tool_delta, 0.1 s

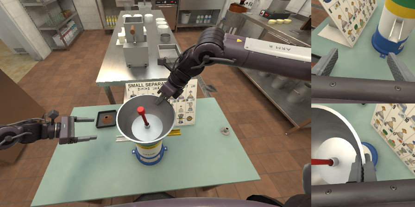R 12 391 352, -48 88 1, 48 25 84, 2. L -292 507 291, 79 50 36, 42 0 -91, 90. Base. Camera 718, 0 75 66, 100 0 0

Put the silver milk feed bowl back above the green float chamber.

R499500502501500500498 L500500500 B500500500
